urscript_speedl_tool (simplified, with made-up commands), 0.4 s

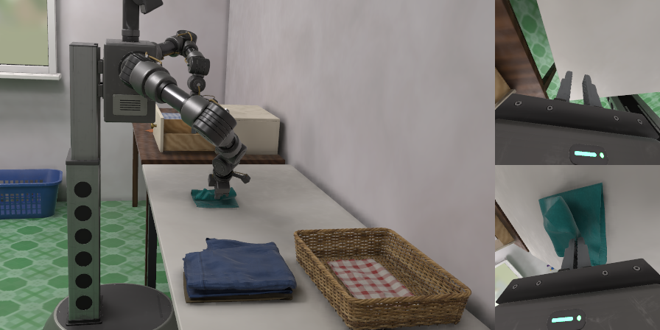R -73 626 2009, -14 77 62, 17 64 -75, 3. L -208 485 2507, 0 100 0, -12 0 -99, 21. Base. Camera 666, 1 24 97, 100 -6 0

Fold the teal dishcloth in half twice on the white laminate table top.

right: speedl(in_tool([-0.002, 0.033, -0.005, 0.00, 0.00, 0.00]), a=5)
right: rq_move(246)
left: speedl(in_tool([0.000, 0.000, 0.000, 0.00, 0.00, 0.00]), a=5)
left: rq_move(207)
set_base([0.000, 0.000, 0.000])
